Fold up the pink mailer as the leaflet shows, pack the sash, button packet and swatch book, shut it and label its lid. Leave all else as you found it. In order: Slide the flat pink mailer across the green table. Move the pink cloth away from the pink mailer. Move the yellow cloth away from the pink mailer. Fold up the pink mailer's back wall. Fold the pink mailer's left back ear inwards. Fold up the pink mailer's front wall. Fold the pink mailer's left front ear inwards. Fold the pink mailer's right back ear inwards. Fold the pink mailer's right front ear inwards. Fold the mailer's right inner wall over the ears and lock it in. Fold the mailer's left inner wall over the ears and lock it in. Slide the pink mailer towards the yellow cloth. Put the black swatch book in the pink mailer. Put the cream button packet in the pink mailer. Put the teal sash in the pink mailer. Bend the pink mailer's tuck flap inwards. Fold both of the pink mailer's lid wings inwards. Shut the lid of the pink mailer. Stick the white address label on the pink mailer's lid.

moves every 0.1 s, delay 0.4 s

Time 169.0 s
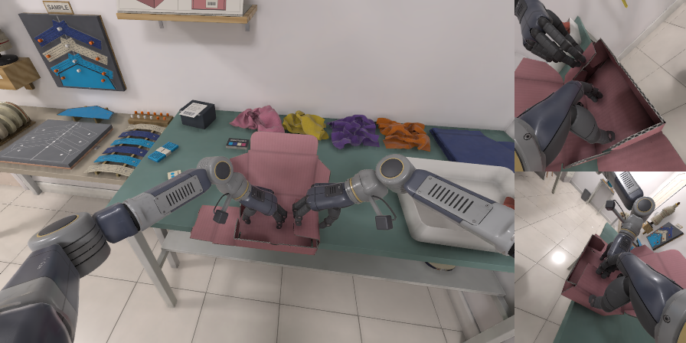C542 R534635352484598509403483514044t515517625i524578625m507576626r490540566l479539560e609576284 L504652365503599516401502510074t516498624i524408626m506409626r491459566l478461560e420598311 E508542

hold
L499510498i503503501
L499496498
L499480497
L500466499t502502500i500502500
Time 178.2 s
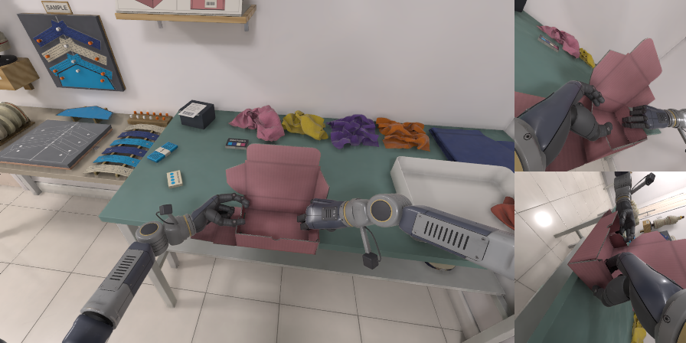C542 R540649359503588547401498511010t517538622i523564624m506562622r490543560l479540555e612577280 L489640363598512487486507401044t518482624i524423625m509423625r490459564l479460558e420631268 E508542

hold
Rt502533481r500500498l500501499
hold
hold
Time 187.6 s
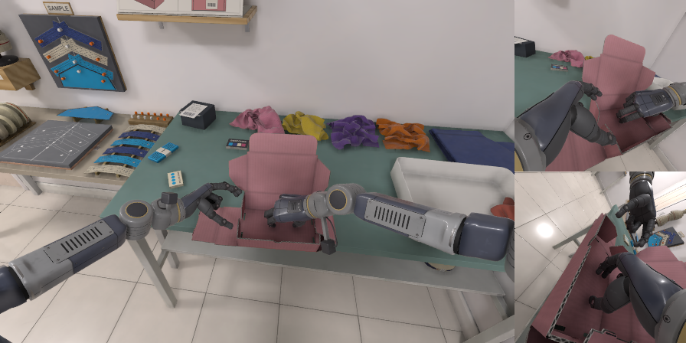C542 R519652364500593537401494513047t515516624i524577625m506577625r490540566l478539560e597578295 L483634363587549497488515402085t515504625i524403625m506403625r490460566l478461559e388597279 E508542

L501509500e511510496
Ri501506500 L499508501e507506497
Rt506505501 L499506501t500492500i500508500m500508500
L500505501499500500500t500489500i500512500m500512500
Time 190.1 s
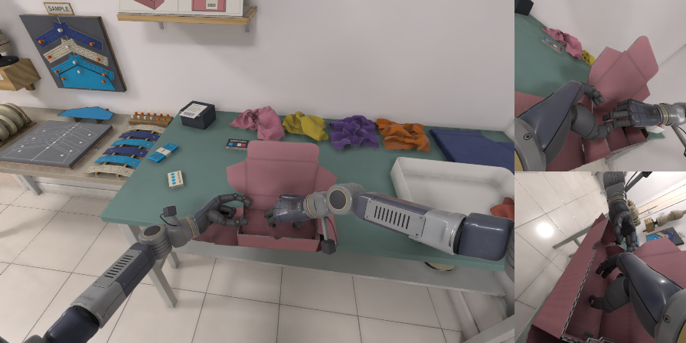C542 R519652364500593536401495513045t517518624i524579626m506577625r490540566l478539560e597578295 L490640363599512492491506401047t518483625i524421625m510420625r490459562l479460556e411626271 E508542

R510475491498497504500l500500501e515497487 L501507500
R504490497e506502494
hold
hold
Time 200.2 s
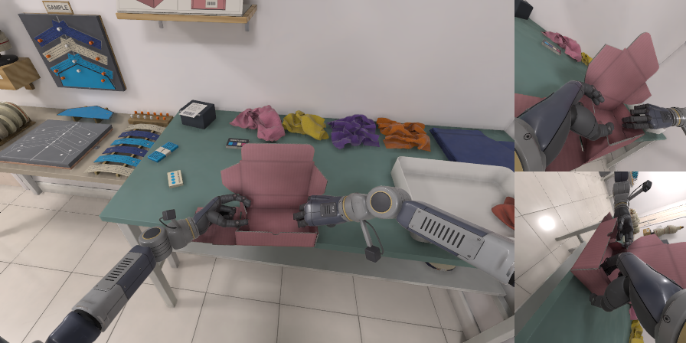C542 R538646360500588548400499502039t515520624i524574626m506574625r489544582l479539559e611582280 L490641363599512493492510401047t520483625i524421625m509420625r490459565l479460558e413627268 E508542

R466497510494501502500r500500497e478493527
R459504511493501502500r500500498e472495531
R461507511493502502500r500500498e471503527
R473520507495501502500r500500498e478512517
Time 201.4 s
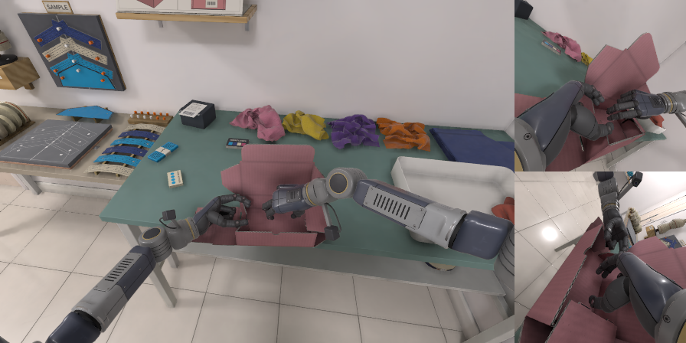C542 R518648365498593536400496505047t515516624i524578626m506578625r490541567l479539559e596582294 L490641362599512493492510401047t520483625i524421625m509420625r490459565l479460558e413627268 E508542

hold
hold
R499494501t502505500i501499500m500498499
R498475500t502514499i501495500m500493499r500500497l500500498e504481503
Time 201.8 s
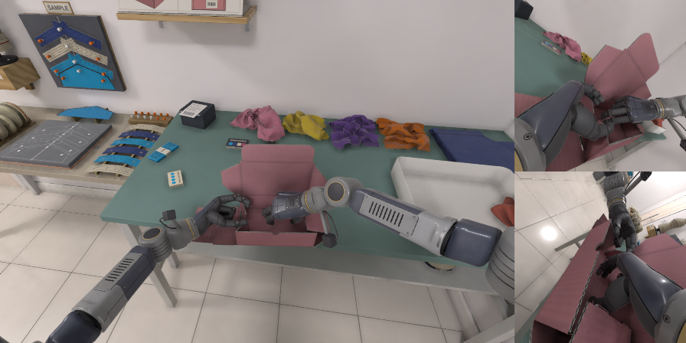C542 R518652366497593537400495505047t514515624i523576625m506578625r490540566l479539559e595585295 L490641363599512493492510401047t520482625i524421625m509420625r490459565l479460558e413627269 E508542

R498457496503500500500t502522496i500489499m500489498e512471499
R503454489505499501500t500497500i500501500m500500501r500501500l500500501e519472492
R516463486506496505500r500500502e526494479
R528475487506494509500t499486502r500500502l500500502e530517467
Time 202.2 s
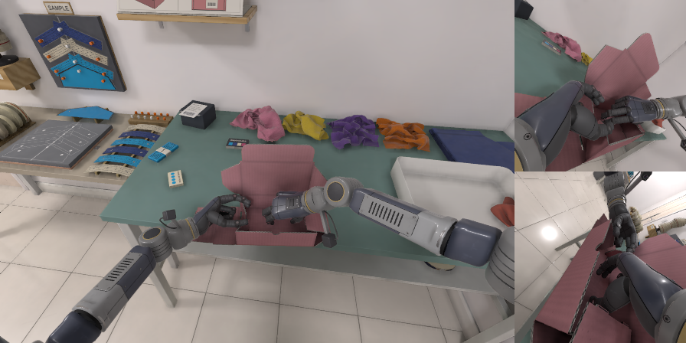C542 R518651366498593536400496505046t514516624i523577625m506578625r490540566l479539559e595584295 L490641363599512493492510401047t521482625i524421625m509420625r490459565l479460558e413627269 E508542

R523488492503495508500e520519474
R509497497
hold
R498500500500500500500 L499500500500500500500
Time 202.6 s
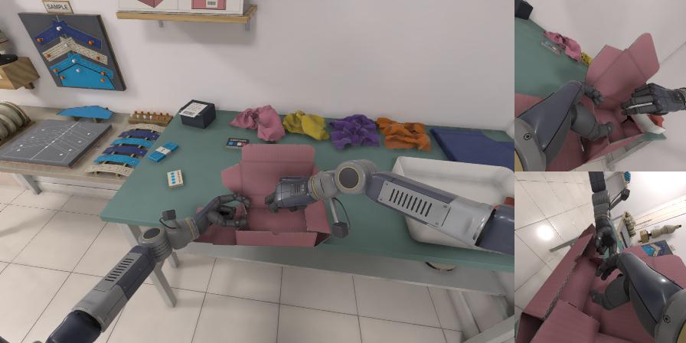C542 R520634362494591542400492502035t515523624i523574625m506574625r490540566l479539559e604576290 L490641363599512493492510401046t520482625i524421625m509421625r490459565l479460558e413627268 E508542

L499500500
hold
hold
hold
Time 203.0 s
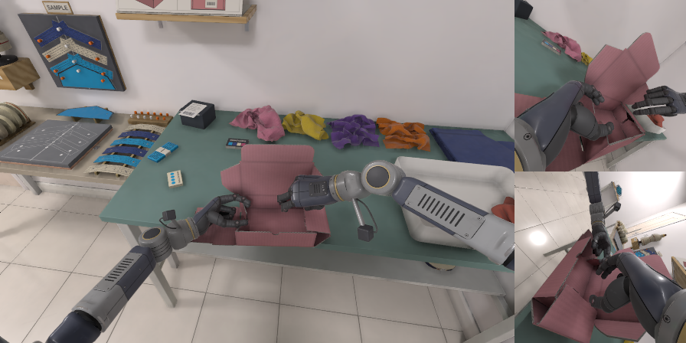C542 R525630360486589544401485498043t515517624i523576625m506576626r490540566l479539560e608580284 L490641363599512493492510401047t520482625i524421625m509420625r490459565l479460558e413627268 E508542

R503500499500499501500
R520501496502496506500 L500507499499500500500
R538503493503492511500 L500510499498500500500
R547508492503490516500e504541469 L501509499498500501500
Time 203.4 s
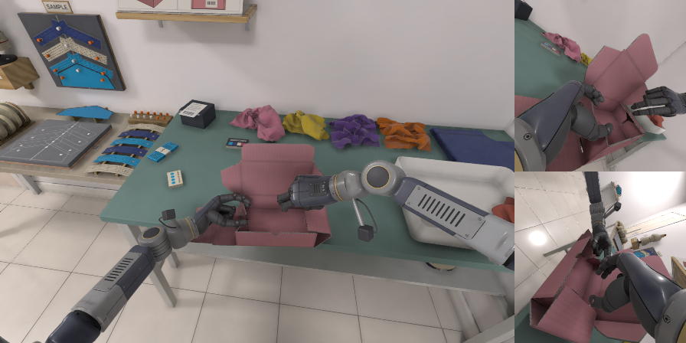C542 R525630360485589544401485497043t515517624i523576625m506576626r490540566l479539560e609580283 L490640362599512493492510401047t518483625i524421625m508421625r490459565l479460558e413627268 E508542

R544512495502490519500e496534480
R527514498501492514500e491523493
R509514500500495507500
R500514501499497504500
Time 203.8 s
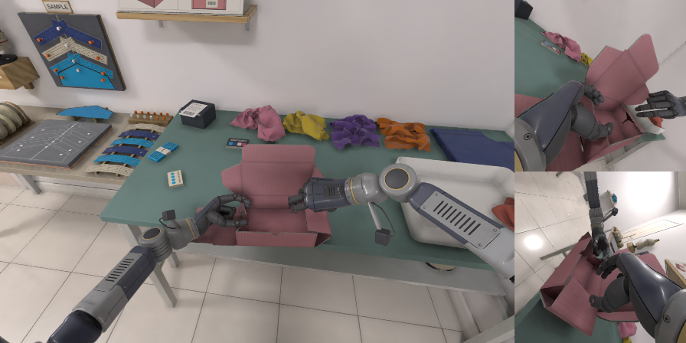C542 R534631358475586545403477491043t515517624i523576625m506576626r490540566l479539560e612589276 L490641362599511493492510401047t520483625i524421625m509421625r490459565l479460558e413627268 E508542

R499513501500498503500
R495508502500500501500
R492502502500502498500
R487499502500504492500
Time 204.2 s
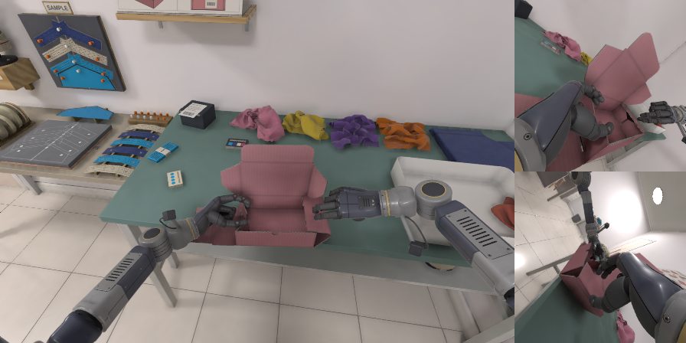C542 R545636357453577543412457479043t515517624i523576625m506576626r490540566l479539560e608601270 L490641363599512493491510401047t520483625i524421625m509420625r490459565l479460558e413627268 E508542

R485498502499506487500
R484498501499507485500e510479505
R483499501500508485500e509475509
R484501501500507487500e506477510
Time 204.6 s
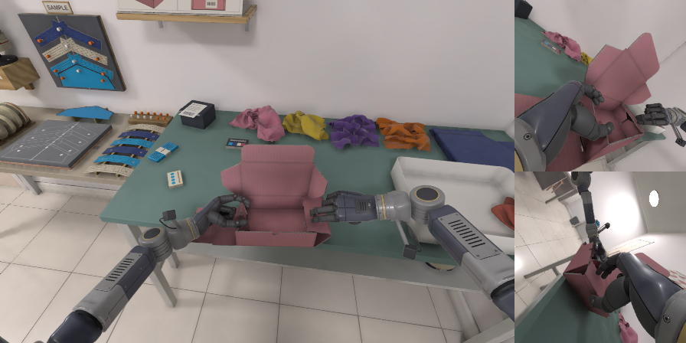C542 R543639358451576542413456479044t515517624i523576625m506576626r490540566l479539560e606603271 L490641363599512493491510401047t520482625i524421625m509420625r490459565l479460558e413627268 E508542

R486503501500506490500t500502500e502480512
R489507502500504494500
R493509503t501503500i500497500m500498499
R498509503t502517498i500493500m500492498r500500499l500500499
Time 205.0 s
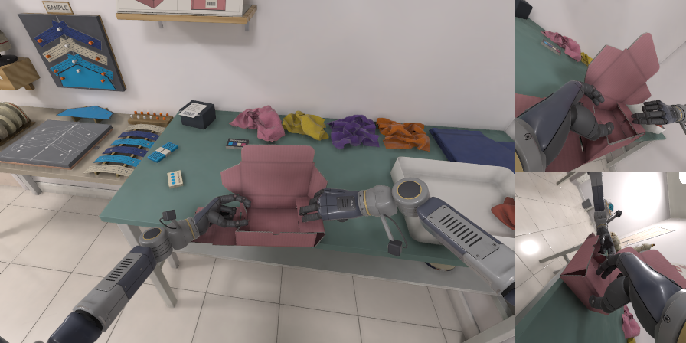C542 R538639359473585545404476489045t515516624i523576625m506576626r490540566l479539560e610595274 L490641363599512493491510401047t520482625i524421625m509420625r490459565l479460558e413627268 E508542

R501508504t503534491i499486497m500485495r500500497l500500497
R502510503500500499500t505547483i498480495m500480493l501500497
R499513500500501497500t504540484i498483495r500500497
R496514498500502495500t504532487i499484495m499488496r500500497l501501498
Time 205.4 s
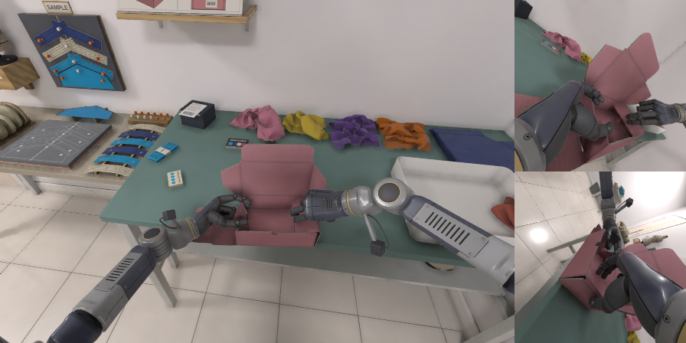C542 R534642360485587547401486495047t514514624i523576625m506575625r490540566l479539560e610589278 L490641363599512493491510401047t520482625i524421625m509420625r490459565l479460558e413627268 E508542

R493514497499502494500t504517495i499491498m499490498r500500497l501500498e498490508
R493514497498502493500t504513497i500496500m500495501r500500497l500500498
R495511498499502494500t505511497i500500501m500499501r500500497l500500498
R498506498t504508498i501504502m501503502l500500498
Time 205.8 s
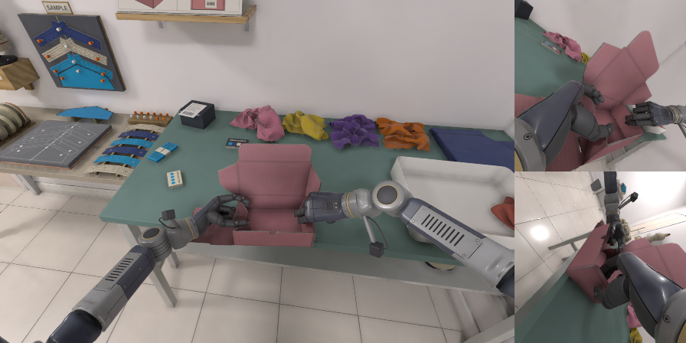C542 R536646361488587547401488497005t514539619i522559622m506559620r490540563l479539557e609591278 L489641363599512493492510401050t520485625i524421625m509418625r490459565l479460558e412627269 E508542

R500501498t504505498i501504501m500503501r500501497l500501498
R501500499499498503500t504507498i500502500m500501500l500501498
R502499499499498504500t504511496i499497499m500497498
R502499499t504523489i499489496m500490495r499502499l500501499
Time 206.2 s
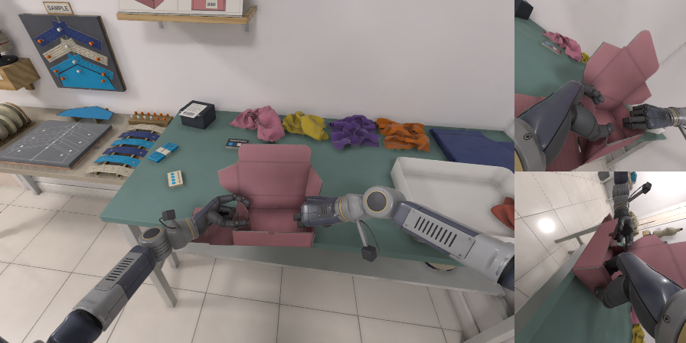C542 R536649361498588548400497501005t512537621i522557622m506557622r490540560l479540554e609586281 L490641363599512493492510401050t520484625i524421625m509418625r490459565l479460558e413627269 E508542

R503499499t505527485i498486494m499486493
R502499499500500499500t505528485i498485494m499484493
R502499499500501497500t505528485i498483493m499482492r500501499
Rt505528485l500500499
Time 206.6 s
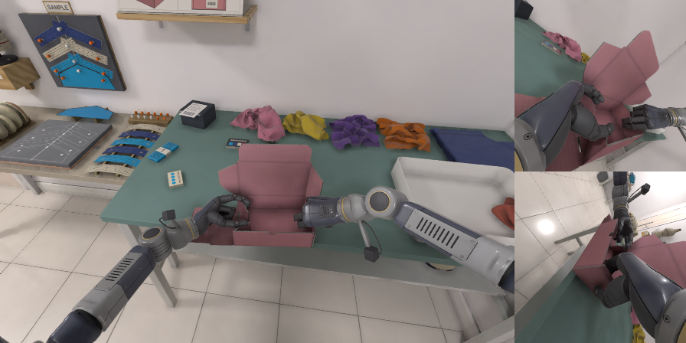C542 R537649360495588547400495500007t514538621i523561623m506560623r490541557l479541552e610588279 L490641363599512493492510401050t520485625i524421625m509418625r490459565l479460558e413627268 E508542

Rt504529484i498481493m498481491
Ri496482493
hold
hold
